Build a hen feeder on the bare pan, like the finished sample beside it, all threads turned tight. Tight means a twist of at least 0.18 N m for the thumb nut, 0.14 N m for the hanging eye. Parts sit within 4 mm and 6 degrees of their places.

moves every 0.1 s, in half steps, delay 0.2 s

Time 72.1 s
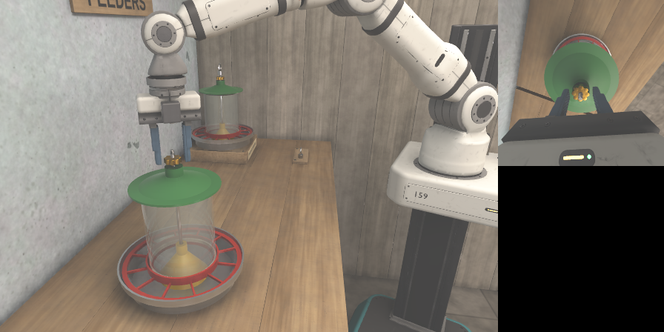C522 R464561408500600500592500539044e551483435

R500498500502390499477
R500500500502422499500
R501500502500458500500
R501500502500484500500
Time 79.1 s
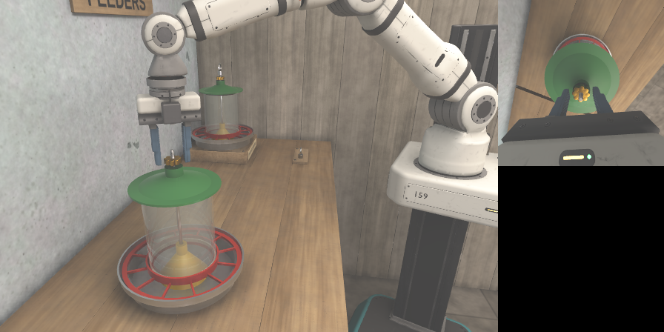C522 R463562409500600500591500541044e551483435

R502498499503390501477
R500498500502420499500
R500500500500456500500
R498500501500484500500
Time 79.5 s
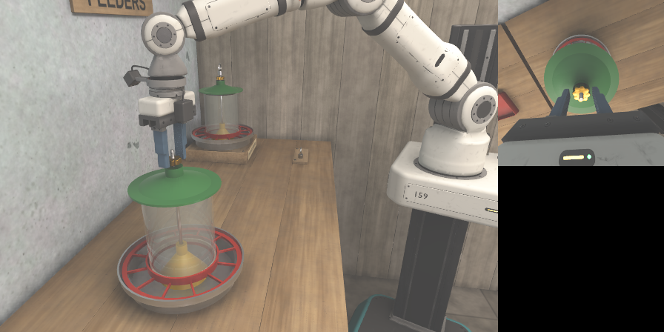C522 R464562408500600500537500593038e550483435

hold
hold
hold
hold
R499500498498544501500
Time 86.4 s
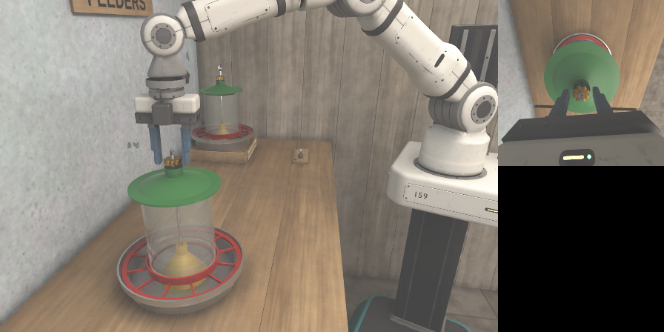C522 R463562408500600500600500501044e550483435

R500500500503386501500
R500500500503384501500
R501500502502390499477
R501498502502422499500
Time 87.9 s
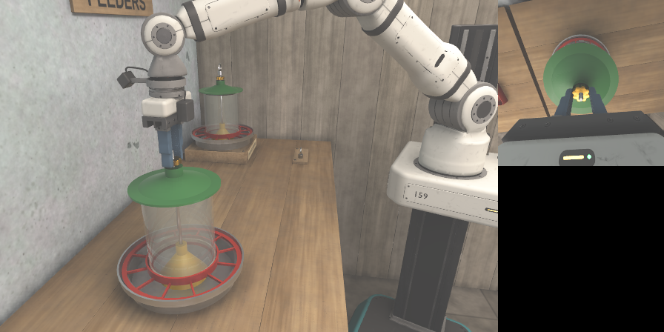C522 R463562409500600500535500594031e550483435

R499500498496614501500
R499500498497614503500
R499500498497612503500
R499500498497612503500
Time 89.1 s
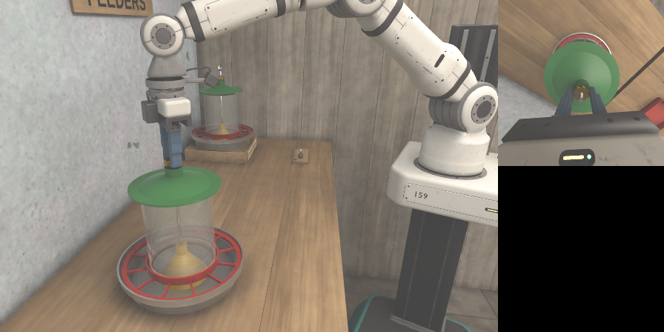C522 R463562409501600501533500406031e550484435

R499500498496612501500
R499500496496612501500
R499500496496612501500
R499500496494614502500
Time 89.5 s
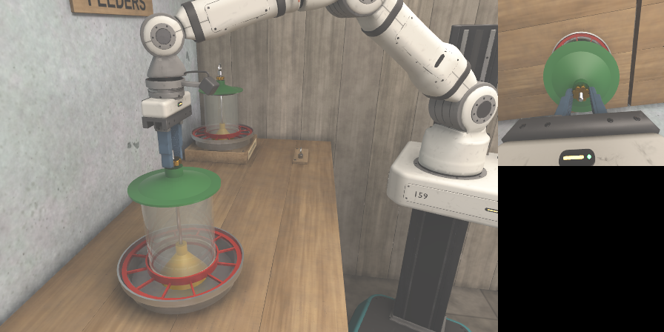C522 R463562409500600501465501406031e550484435

R499500496495614504500
R499500496495612504500
R499500498497612503500
R499500498497612503500
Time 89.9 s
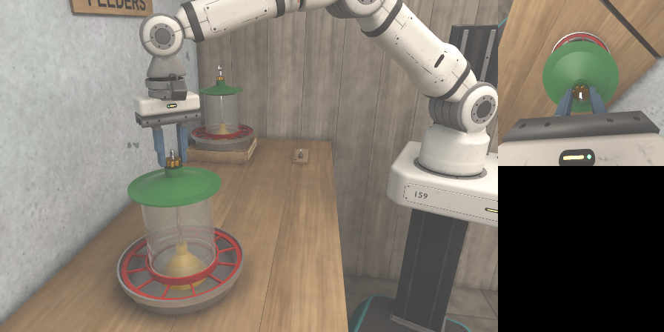C522 R463562409501600501409501459031e550484435

R499500498497614503500
R499500498497614503500
R499500498497612503500
R499500498497604503500
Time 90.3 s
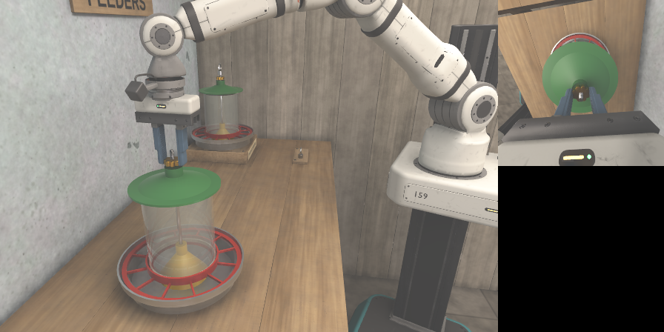C522 R463562409501600501406501535031e550484435

R499500498499570503500
hold
hold
hold
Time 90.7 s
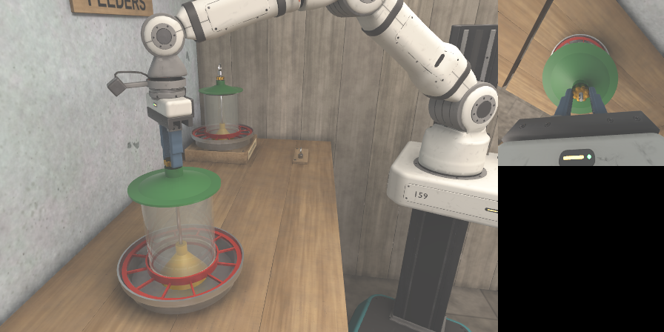C522 R463562409500600500449500586031e550483435

R499500498500496500513
R499500498500490500500
R499500498500476500500
R499500498500458500500
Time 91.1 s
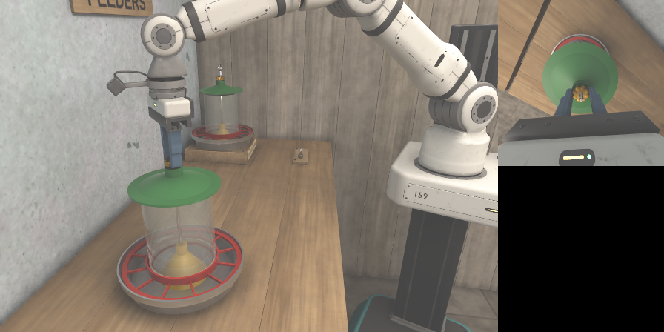C522 R463562409500600500450500587031e550484435

R500500500500428500500
R501500502503402501500
R500500500503388501500
R500498500502384499500
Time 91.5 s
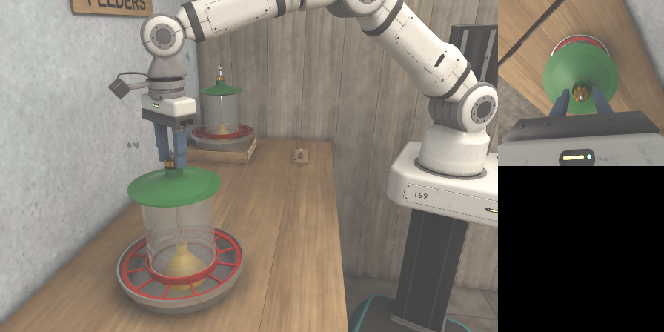C522 R463562408500600500422500563044e550484435

R500498500502384499500
R501500502502384499500
R500500500502384499500
R500500500502384499500
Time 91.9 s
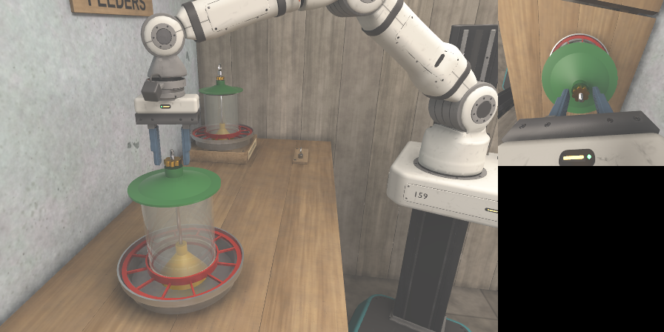C522 R463562408500600500403500477044e550483435

R500500500502386499500
R500500500502386499500
R500498500502384499500
R500500500502384499500
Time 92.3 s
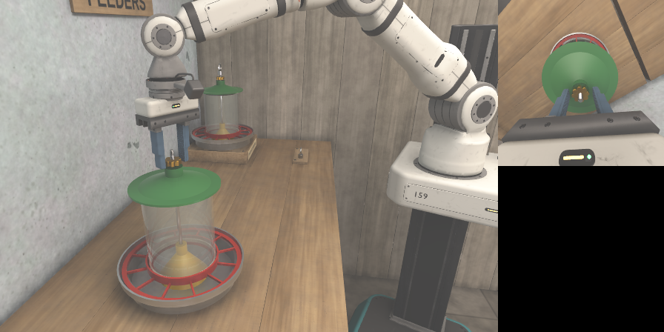C522 R463562408500600500440500420044e550483435

R501500502503384501500
R501500502503384501500
R500498500502384499500
R500498500504386499500
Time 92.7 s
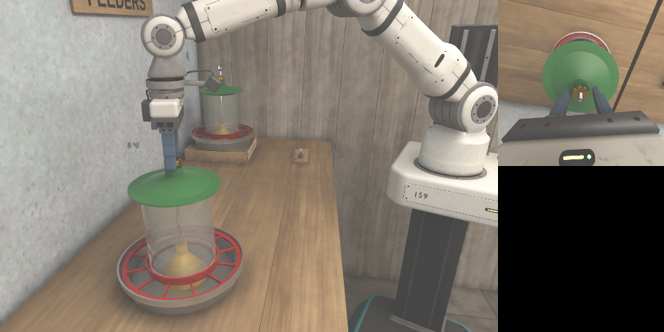C522 R463562408500600500517500401044e550483435

R500500500502386499500
R502500499502384499500
R500500500503384501500
R500500500503384501500
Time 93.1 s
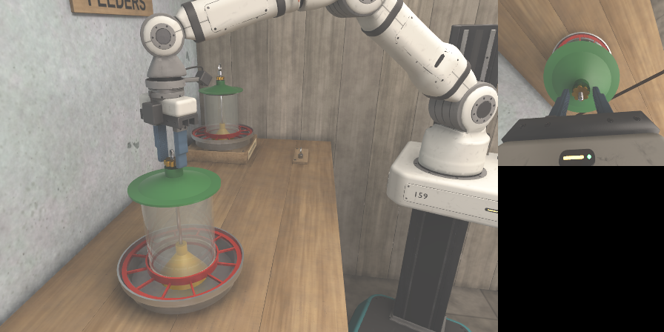C522 R463562408500600500588499453044e550484435

R500500500502384499500
R501498502502384499500
R500500500502384499500
R500500500503386501500
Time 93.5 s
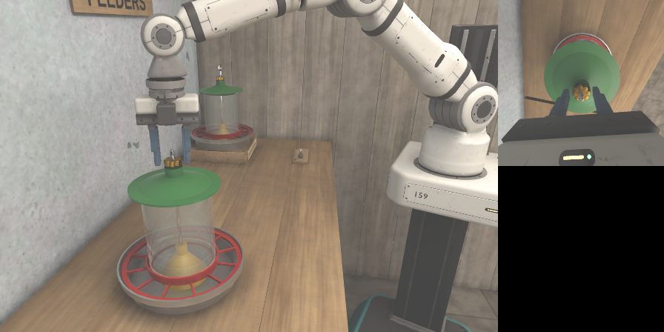C522 R463562408500600500598500522044e550483435

R500500500503386501500
R500500500502390499460
R500498500502420499460
R500500500502456499460
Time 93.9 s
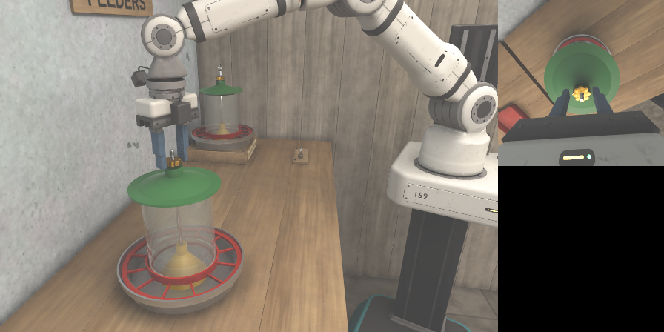C522 R463562408500600500544500590044e550483435

R501500502500484500461
hold
hold
hold
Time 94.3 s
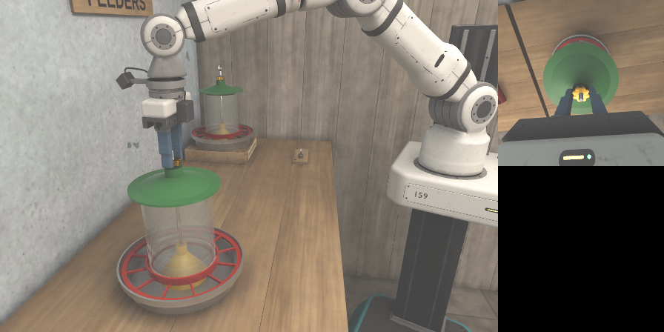C522 R463562408500600500526500597031e550484435

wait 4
R499502498
hold
hold
R499502498498542501500
R499502498498586501500
R499502498496610501500
R499502498496612501500
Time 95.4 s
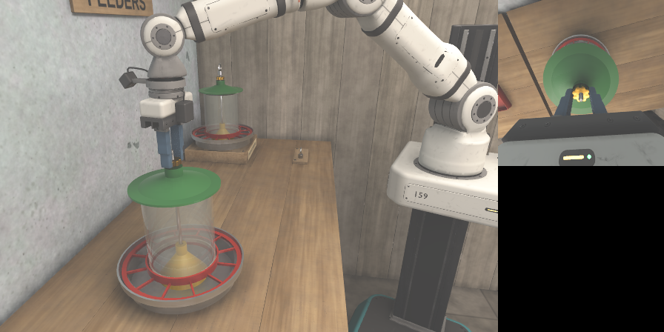C522 R463562408500600501543499590031e550484435

R499502498496612501500
R499502498497610503500
R499502498497610503500
R501502497497612503500
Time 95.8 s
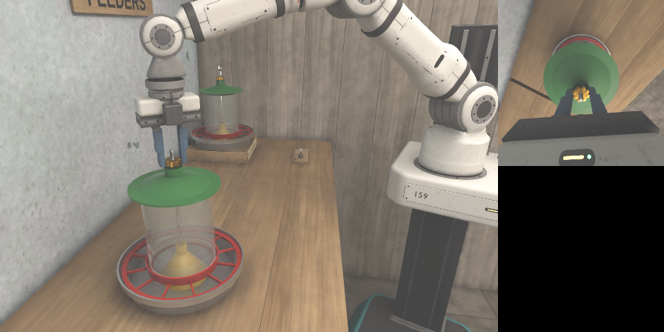C522 R463562408501600501597499525031e550484435

R501502497496612501500
R501502497496610501500
R501502497498610501500
R501502497498610501500
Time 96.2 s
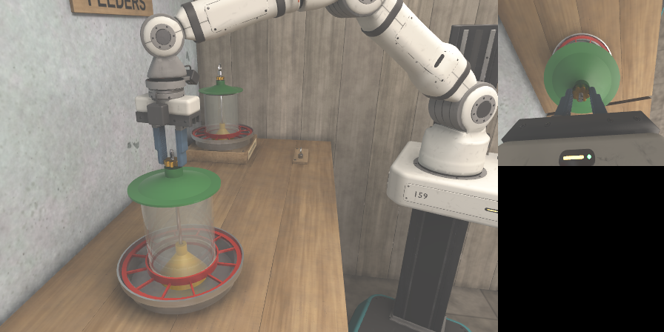C522 R463562408501600500591500459031e550484435

R501502497498612501500
R501502497496612501500
R500502496496610501500
R500502496496610501500
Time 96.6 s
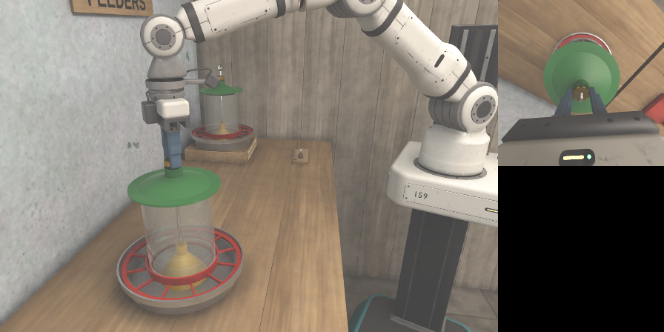C522 R463562408500600501536501407031e550484435

R499502496496610501500
R499502496496612501500
R499502496494612502500
R499502496494610502500
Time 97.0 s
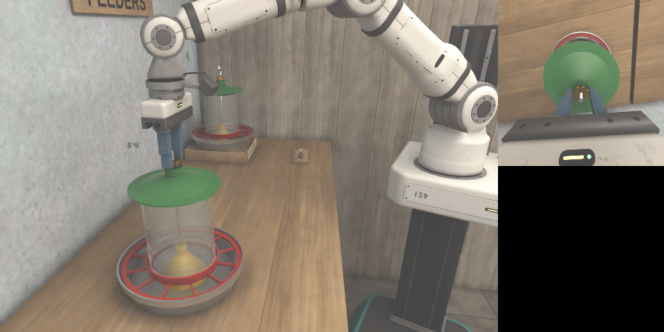C522 R463562408500600501461501408031e550484434

R499502496494610502500
R499500496497608503500
R499500496497600503500
R499500496497586503500
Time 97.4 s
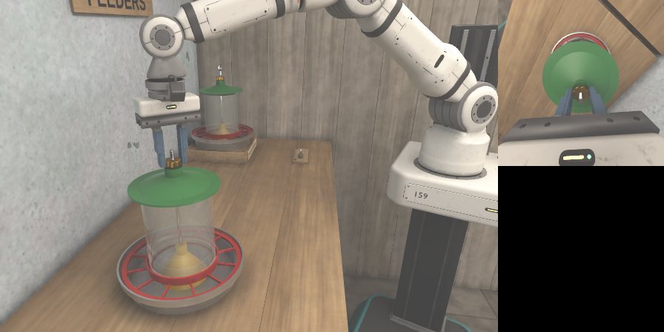C522 R463562408501600501408501461031e550484434

R499500496497566503500
R499500496497548503500
R499500498499528503500
hold
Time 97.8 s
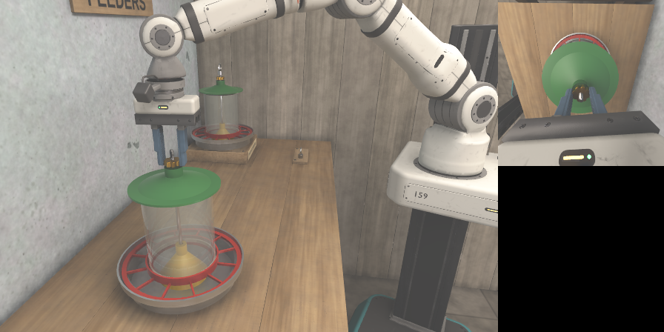C522 R463562408501600500401501515031e550484435

hold
hold
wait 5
R499500498499512503500
R499500498499520503500
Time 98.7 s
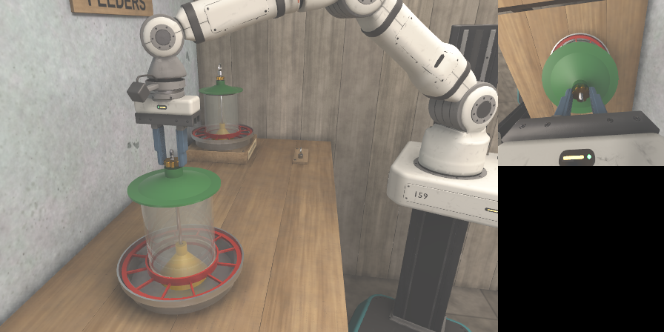C522 R463562408501600500403501522031e550484435

hold
R499500498501508502500
hold
hold
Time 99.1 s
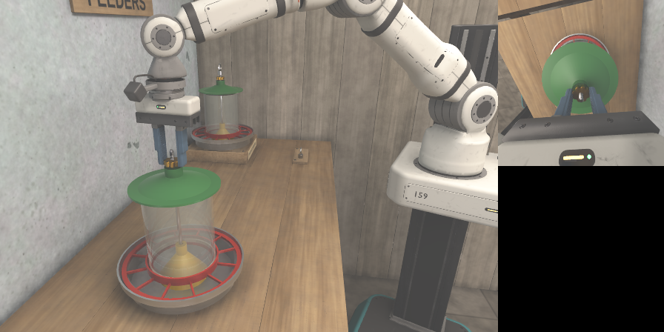C522 R463562408500600500405500530031e550484435

hold
R499500498498502501513
R499498498
hold
R499498498501502502500
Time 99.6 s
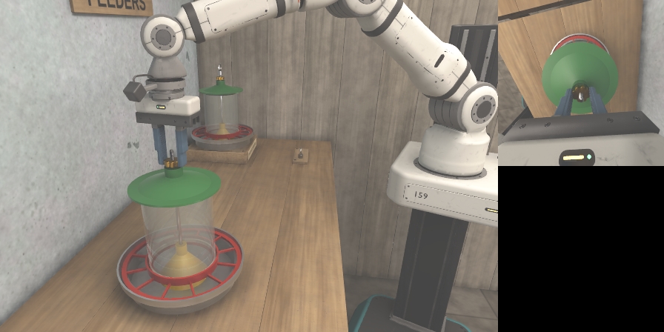C522 R463562408500600500405500530031e550484435

hold
hold
hold
hold
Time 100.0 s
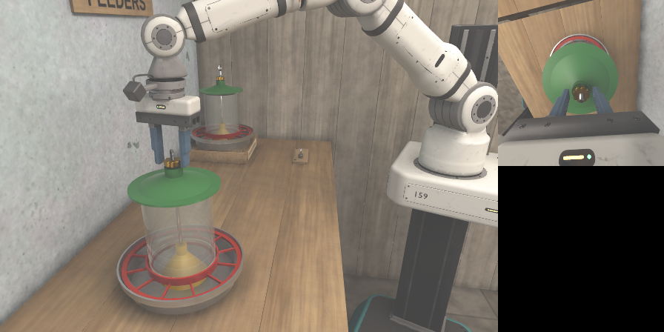C522 R463562408500600500405500531044e550483435

hold
R500478500
R501454502
R503434507
R510434515500500500503
R524460540
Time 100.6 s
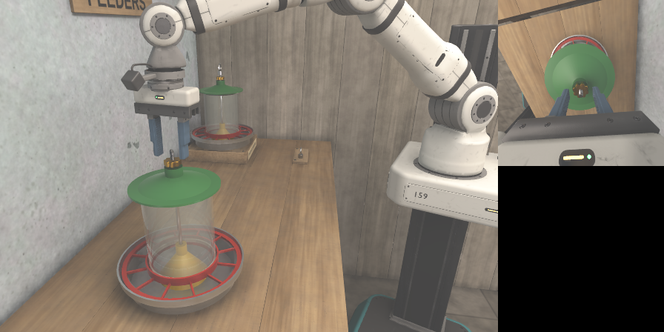C522 R463557408500600500405500531044e551482435

R539492564499498498500
R552514587499496498500
R555524597500494500500
R558528600502494499500
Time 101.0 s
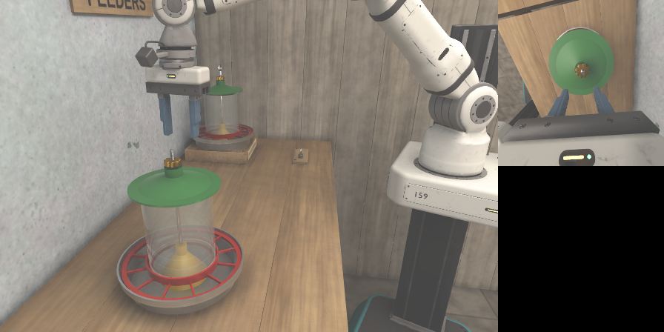C522 R469550418500600500405500531047e556475439

R558530600502494499500
R559530602
R559532602500496500500
R557530601500494500500
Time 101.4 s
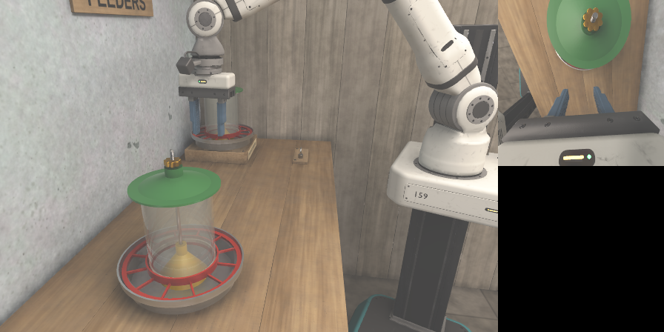C522 R480556438500600500404500527047e565465448

R555532601502494499500
R555532601502496499500
R555534601502496499500
R555532601502496499500
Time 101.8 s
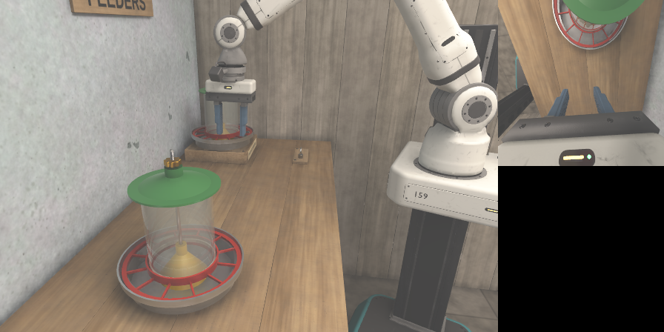C522 R491563459500600500403500523047e573460457

R555534601501494497500
R553534602
R551536603500496500500
R551536603502496499500
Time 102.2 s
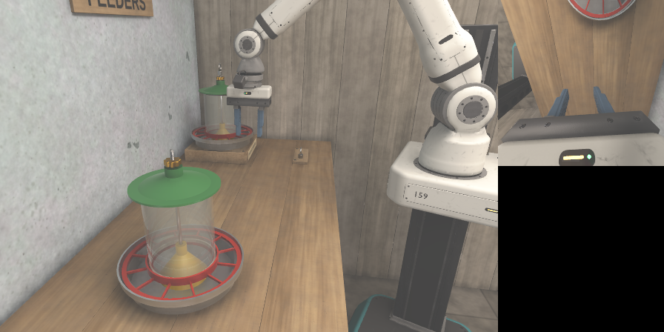C522 R502570479500600500402500520047e577458465

R551538603502494499500
R551538603502494499500
R551538603
R553538602502496499500
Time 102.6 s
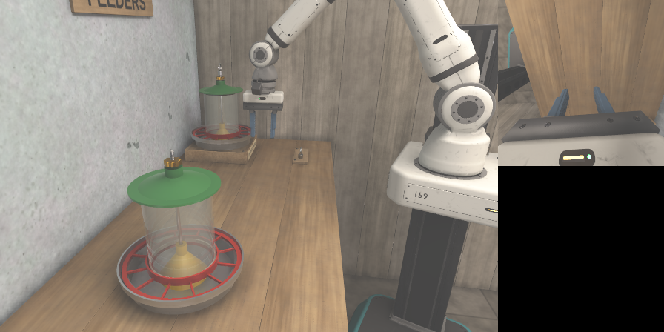C522 R512577500500600500401500517047e579458474

R551536603502496499500
R551536603502494499500
R551536603
R551536603502496499500
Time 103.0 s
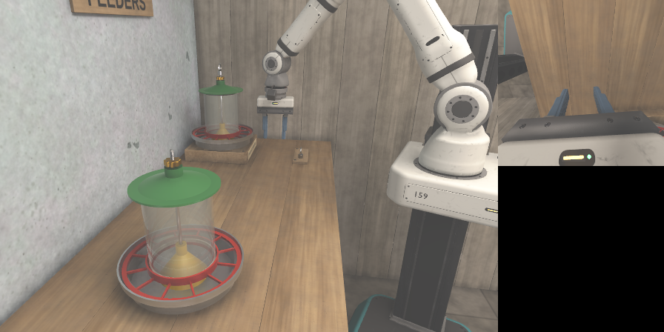C522 R522585521500600500401500514047e579461485

R551536603502496499500
R551538603500494500500
R551536603500494500500
R551536603502496499500
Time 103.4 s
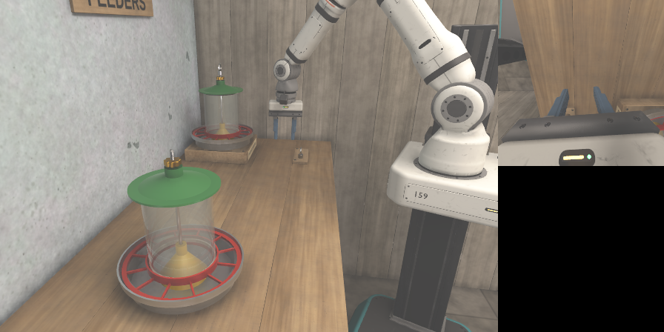C522 R532592542500600500401500511047e580466498

R551536603501496497500
R550536601501496497500
R550536601502496499500
R547534593502496499500
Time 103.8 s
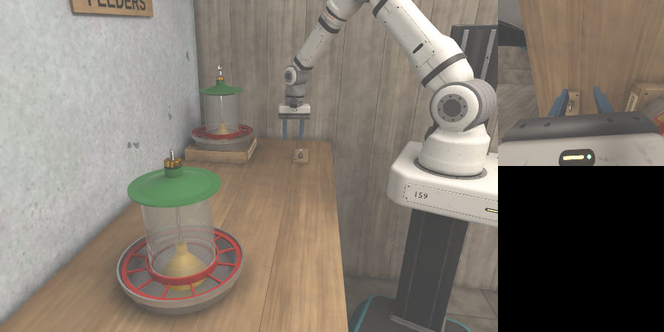C522 R542600563500600499400500507047e583473511

R543532582502496499500
R527532554
R514532527
R503522507
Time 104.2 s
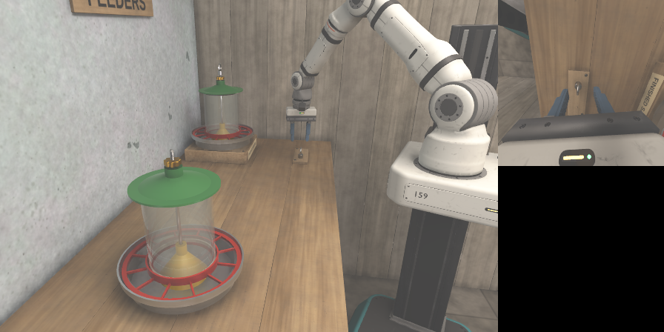C522 R551608582500600500400500504047e587484525

hold
hold
hold
hold
hold
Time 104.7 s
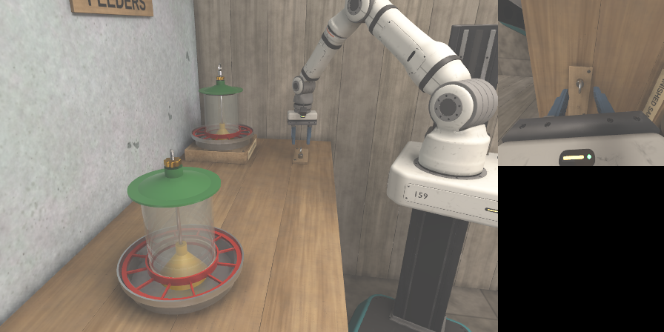C522 R552611583500600500400500504047e586486527

hold
R501508502500504500500
R503518501500510500500
R503530503500516500500
R503538503500518500500
R501544502500514500500
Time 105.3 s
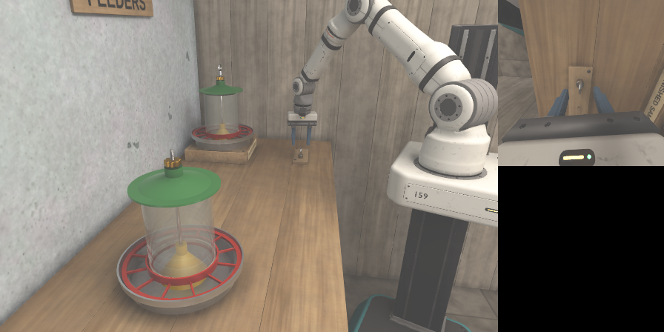C522 R552613583500600500400500509047e586488528

R500544500500508500500
R500538500
R500530500501500502462
R500518500501500502500
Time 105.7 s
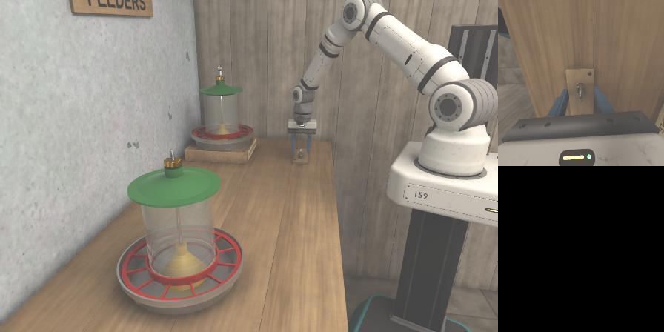C522 R552620583500600500401500517047e584492531

hold
R500502500
hold
hold
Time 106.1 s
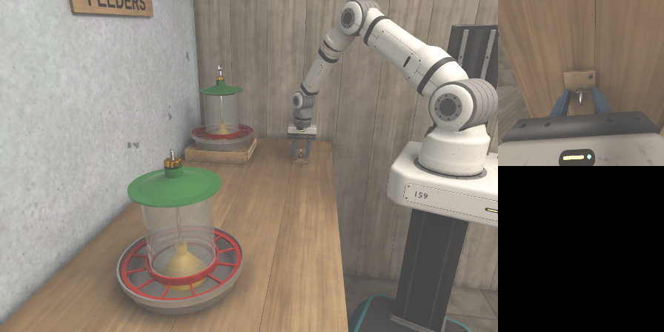C522 R552625583500600500402500517038e584495532

hold
hold
hold
R499480498
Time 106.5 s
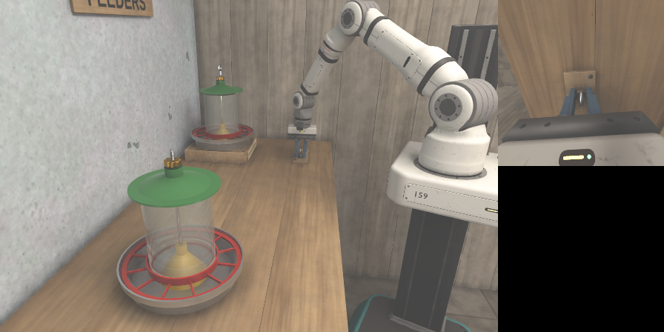C522 R552625583500600500401500517019e584495532

R499460496
R493446488500496500500
R486444473499488498500
R470446447499476498500
R457448420500466500500
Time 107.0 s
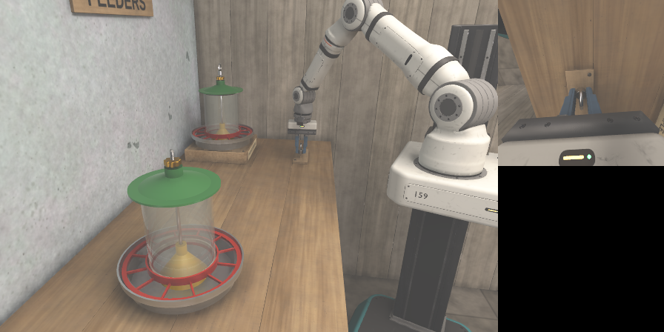C522 R552619582500600500401500516019e585490530

R450450406500462500500
R447450404500460500500
R448450406497460499500
R447450404497458499500
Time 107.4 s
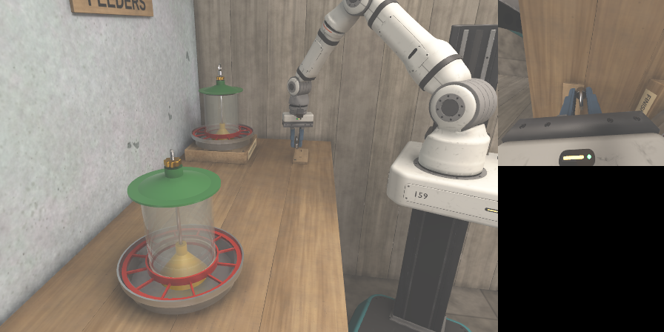C522 R545608568500600501400500496019e582480519

R447450404500458500500
R449452404500460500500
R449452404500460500500
R449452404498460501500
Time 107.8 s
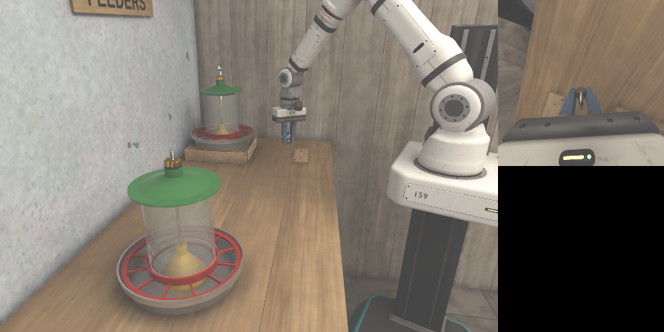C522 R534598549500600500406500467019e579471505

R447452402498460501500
R449454402499460498500
R449454402500460500500
R449454402500460500500
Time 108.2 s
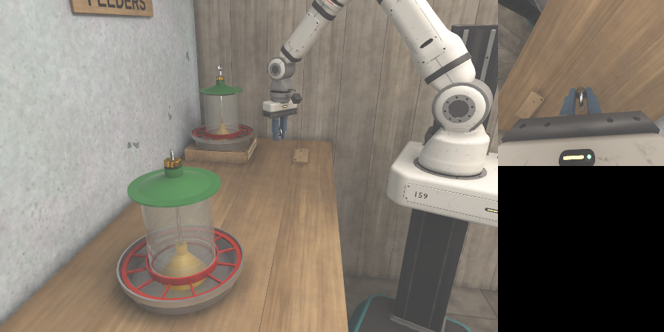C522 R523587527500600500421500439019e578463489

R449454402498460501500
R449456404499458498500
R449456402500458500500
R449456402500460500500
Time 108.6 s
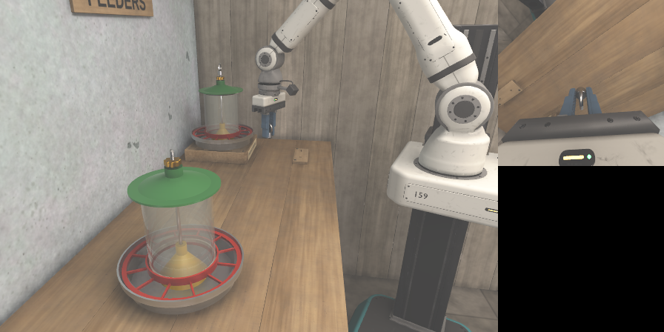C522 R515579509500600500438500421019e579460480

R449458402498460501500
R449460402498460501500
R448460400500460500500
R450460399500460500500
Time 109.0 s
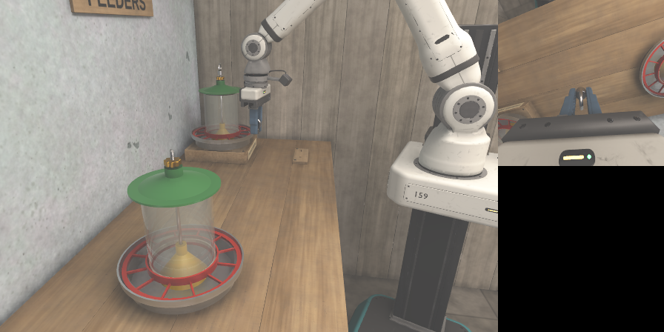C522 R504570490500600500463500407019e578458470

R448464400500460500500
R448466400498460501500
R447468398500460500500
R447468398500460500500
